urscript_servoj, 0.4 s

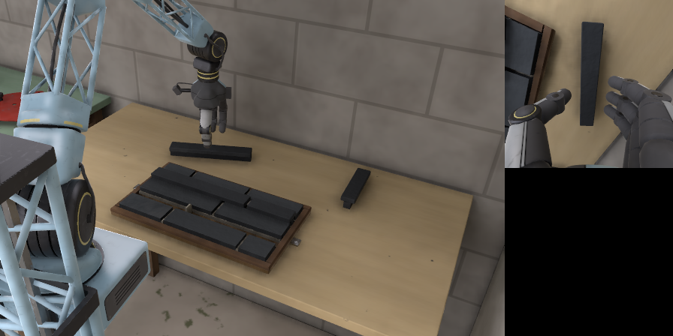R joints -21 39 -27 99 23 46 -32, 753 19 87, 3 1 -100, 97 26 3, 63, tips 0 -44 176, 30 42 178, 0 42 178, -30 42 178. Torso joints 438. Base. Camera -465 -561 836, 79 29 -54, 36 -93 2
servoj([-0.3621, 0.6722, -0.4651, 1.7283, 0.4092, 0.8057, -0.5545])
rq_move(150)
set_thumb([0.000, -0.044, 0.176])
set_index([0.030, 0.042, 0.178])
set_middle([0.000, 0.042, 0.178])
set_ring([-0.030, 0.042, 0.178])
set_torso([0.438])
set_base([0.000, 0.000, 0.0000])

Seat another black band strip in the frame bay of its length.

servoj([-0.3560, 0.6802, -0.4589, 1.7310, 0.4195, 0.7891, -0.5626])
rq_move(149)
set_thumb([0.000, -0.045, 0.176])
set_base([0.000, 0.000, 0.0003])
